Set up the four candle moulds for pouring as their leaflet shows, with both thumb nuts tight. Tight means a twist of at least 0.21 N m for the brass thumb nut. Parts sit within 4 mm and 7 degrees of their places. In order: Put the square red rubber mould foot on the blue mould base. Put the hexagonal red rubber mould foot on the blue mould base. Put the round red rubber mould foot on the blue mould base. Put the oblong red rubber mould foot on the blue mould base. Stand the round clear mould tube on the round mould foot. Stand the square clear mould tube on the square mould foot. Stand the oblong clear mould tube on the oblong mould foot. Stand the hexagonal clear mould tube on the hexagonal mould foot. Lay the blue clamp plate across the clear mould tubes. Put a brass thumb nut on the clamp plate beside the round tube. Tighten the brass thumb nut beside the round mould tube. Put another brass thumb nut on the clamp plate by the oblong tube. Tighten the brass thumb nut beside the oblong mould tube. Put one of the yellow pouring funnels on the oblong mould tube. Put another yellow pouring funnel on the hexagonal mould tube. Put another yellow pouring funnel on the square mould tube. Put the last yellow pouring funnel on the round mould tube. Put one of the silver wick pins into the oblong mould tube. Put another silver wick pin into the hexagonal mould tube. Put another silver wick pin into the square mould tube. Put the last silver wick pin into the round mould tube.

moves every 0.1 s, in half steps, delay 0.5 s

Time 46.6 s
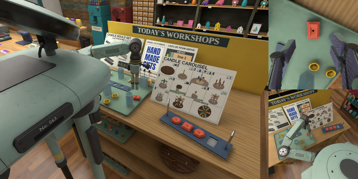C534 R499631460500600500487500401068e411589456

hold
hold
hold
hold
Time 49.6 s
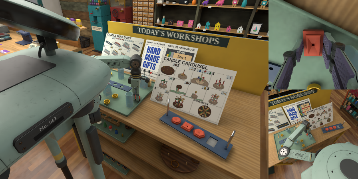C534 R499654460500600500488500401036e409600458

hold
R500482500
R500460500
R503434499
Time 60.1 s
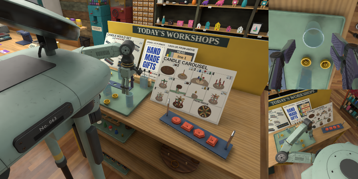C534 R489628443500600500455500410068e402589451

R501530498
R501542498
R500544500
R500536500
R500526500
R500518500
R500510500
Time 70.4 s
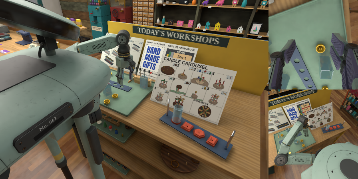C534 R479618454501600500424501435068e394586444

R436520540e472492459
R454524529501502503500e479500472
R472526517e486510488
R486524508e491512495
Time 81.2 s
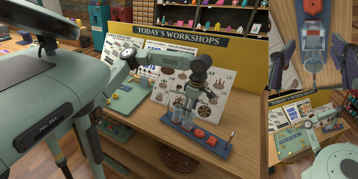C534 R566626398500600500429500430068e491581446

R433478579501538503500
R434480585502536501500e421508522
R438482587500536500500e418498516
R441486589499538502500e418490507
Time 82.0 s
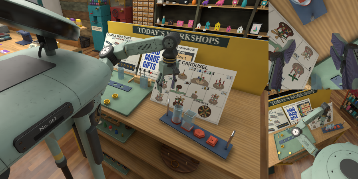C534 R538614431501600500403501474068e458584460

R462500598500536500500e457496495
R465504600502536501500e467500498
R467506601502538501500e478510502
R471518601502538501500e482504499
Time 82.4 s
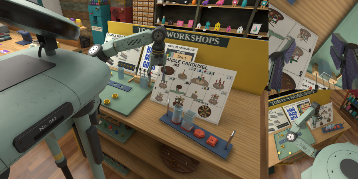C534 R527612451500600500400500501068e443583461

R473528602502536501500e486506501
R476534592503532499500
R482540577503526499500
R490548551502518501500
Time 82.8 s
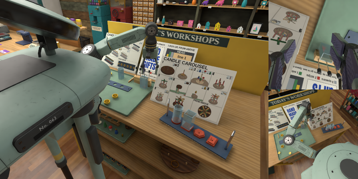C534 R519612472500600500404500528068e436584460

R496552523502510501500
R501544507e489516503
R501530503e492500498
R500514500
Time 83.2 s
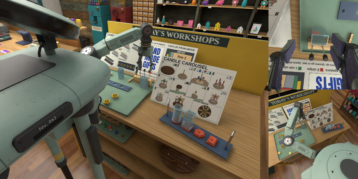C534 R513619491500600500413500550068e434588462

hold
R501500498
hold
hold
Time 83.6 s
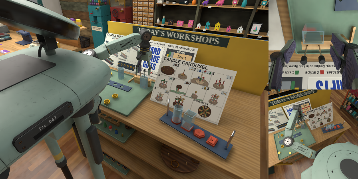C534 R513628495500600500416499554068e432591462

hold
R500516500498500499500
R500532500
R502542501
R502542501
R500538500
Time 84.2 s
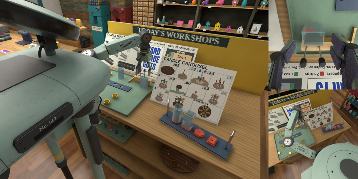C534 R513628495500600501416499554068e432591462

R500528500
R500518500
R498510499
R497506501
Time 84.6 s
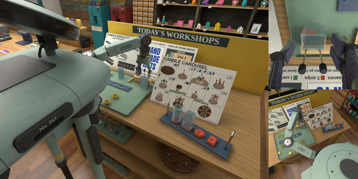C534 R513635495500600500416500554068e431595463

hold
hold
hold
R500500500500500500471
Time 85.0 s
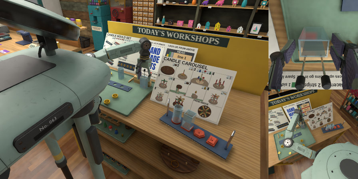C534 R513640495500600500416500554068e430597464

hold
hold
hold
hold
hold
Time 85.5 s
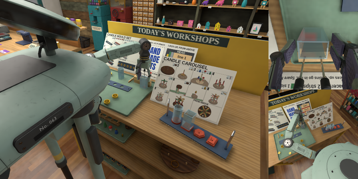C534 R513641495500600500416500554068e430597464

hold
hold
hold
hold
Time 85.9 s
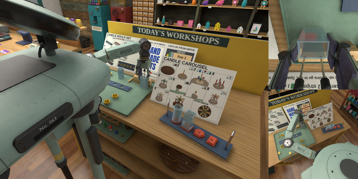C534 R513641495500600500416500554049e430597464

hold
hold
R500482500
R500460500
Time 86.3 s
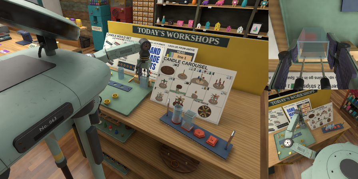C534 R513641495500600500416500554049e430597464

R500436500
R502420497
R504412481500496500500
R509414459500490500500
R513440432500482500500
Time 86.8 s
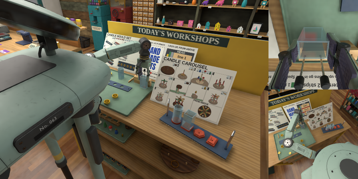C534 R513637495500600500416500553049e430595463

R518464407499476502500
R519478396499474502500
R523478394500472500500
R523478396498472499500
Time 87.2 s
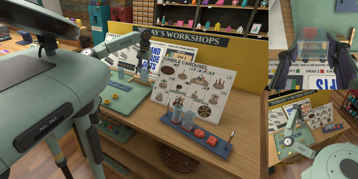C534 R514620491501600500414500551049e433587461

R527478394498472499500e514458483
R532478394497472501500e526472490
R534478398497472501500e539486496
R537478401498472499500e547484494
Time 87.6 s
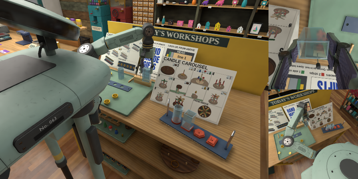C534 R518613470500600501406500534049e432580458

R540478403498470499500e558488495
R546478402498470499500e572496499
R553480406498472499500e581496495
R558484409498472499500e586494489
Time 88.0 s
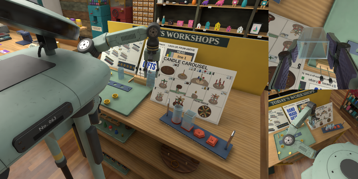C534 R525608445500600500401500511049e438574456

R560492412500470500500e591498484
R564498414500470500500e598508484
R569504417498470499500e592502474
R576512421499470497500e592506466
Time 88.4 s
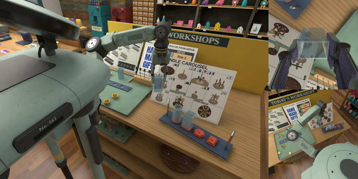C534 R534604427500600500400500492049e452571454

R576516425501472498500e591512464
R578518429501472498500
R585520430498472499500
R584522435499472497500e586522449
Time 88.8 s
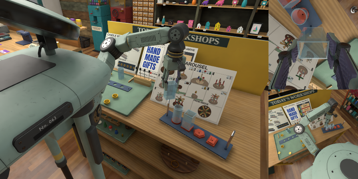C534 R547603408499600500405499470049e473571450

R584528439499472497500e586532449
R581544445499474497500
R574556450501478498500
R566562455501480498500
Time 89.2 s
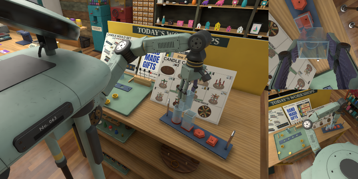C534 R564607393499600500413499451049e492572440

R561562461499482497500
R547556473499486497500
R533552482499490497500
R518540492
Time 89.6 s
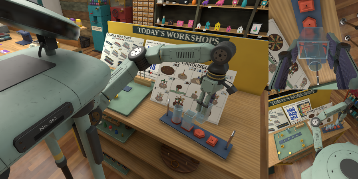C534 R581615380499600500424499435049e509578428

R508528498
R502514501
hold
hold
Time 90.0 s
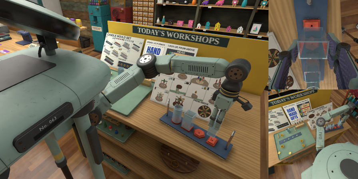C534 R592628373500600500432500427049e517583421

R500500500
R500502500
R500506500502500501500
R500510500
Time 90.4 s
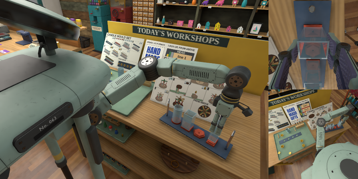C534 R592631373500600500432500427049e517585422

R500510500
R500510500
R499512502
R499512502
R500510500
R500508500
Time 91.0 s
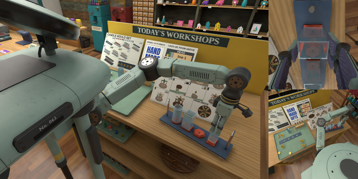C534 R592633373500600500432500427049e518586422

R500506500
R500504500
R500504500
R500504500
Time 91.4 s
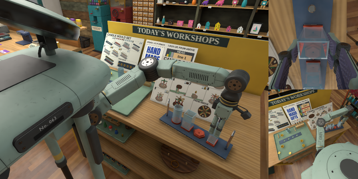C534 R592635373500600500432500427049e518587422

R500504500
R500504500
hold
R500498500
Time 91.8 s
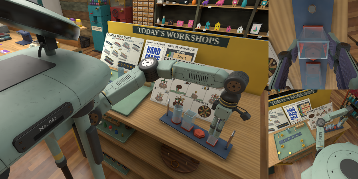C534 R592636373500600500432500427049e518587423

hold
hold
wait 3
R500498500500500500519
hold
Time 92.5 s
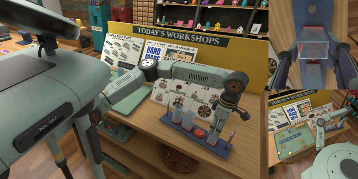C534 R592636373500600500432500427049e518587423

hold
hold
hold
hold
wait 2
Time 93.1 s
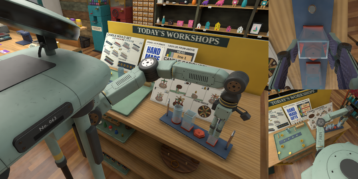C534 R592636373500600500432500427058e518587422

hold
hold
R500502500
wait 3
R500482500
R497462501
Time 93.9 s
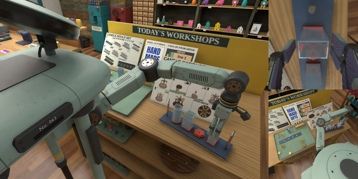C534 R592636373500600500432500427068e518587422

R484446512498498499500
R470440529
R446454552500496500500
R428476568502496501500
R420486574499494502500
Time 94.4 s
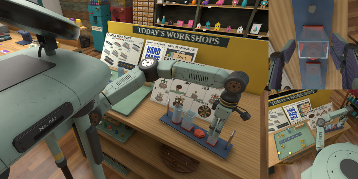C534 R592634373500600500432500427068e517586422

R419488576499494502500
R418488578
R417488580501496503500
R419490579499494502500
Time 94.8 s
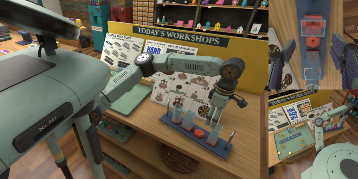C534 R584624381501600500433501425068e507580432

R421490580499494502500
R421490580501494503500
R420492581501494503500
R422494582
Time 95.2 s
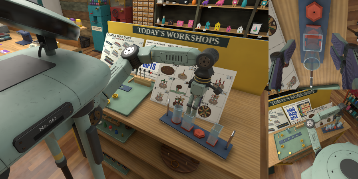C534 R564621399501600500436501423068e489578446

R425494582499496502500
R426494584499494502500
R426496584501494503500
R426498587501494503500
